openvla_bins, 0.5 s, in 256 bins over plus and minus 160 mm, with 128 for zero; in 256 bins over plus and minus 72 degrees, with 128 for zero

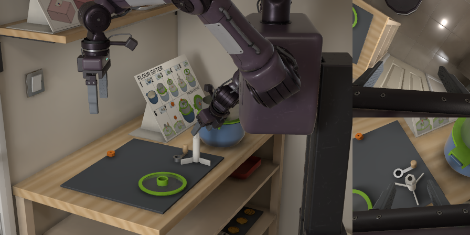R 93 45 2121, -39 55 74, 78 -23 58, 62. L -192 -42 1439, 1 94 35, -7 35 -94, 110. Base. Camera 927, 0 -94 -35

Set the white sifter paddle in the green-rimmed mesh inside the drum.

118 159 151 128 128 128 113 128 128 128 128 128 128 255 128 128 128
